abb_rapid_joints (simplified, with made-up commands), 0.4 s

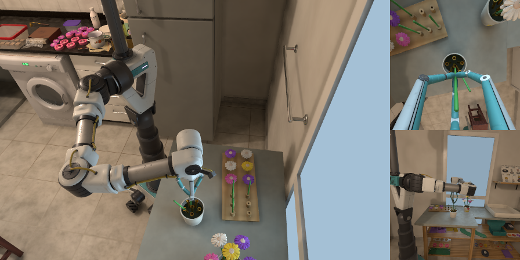R joints 81 48 -74 97 -97 102 -31, 511 -201 195, -2 -5 -100, -20 -98 5, 1, tips 0 -6 199, 7 4 199, -6 4 199. Torso joints 444. Base. Camera 907 -568 1127, -47 50 -73, 76 65 -5
MoveAbsJ [80.6,47.7,-74.1,96.8,-96.9,102.0,-30.9], v10, fine, tool0;
g_MoveTo 1.3;
Set_thumb [0.0,-5.7,199.4];
Set_index [6.7,4.3,199.3];
Set_middle [-6.3,3.8,199.0];
Set_torso [444.4];
Set_base [0.0,0.0,0.0];

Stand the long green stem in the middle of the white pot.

MoveAbsJ [79.3,50.0,-73.2,98.9,-97.0,98.8,-31.1], v30, fine, tool0;
g_MoveTo 0.0;
Set_thumb [0.0,0.9,196.9];
Set_index [-4.1,-0.8,195.4];
Set_middle [4.3,-1.4,194.7];
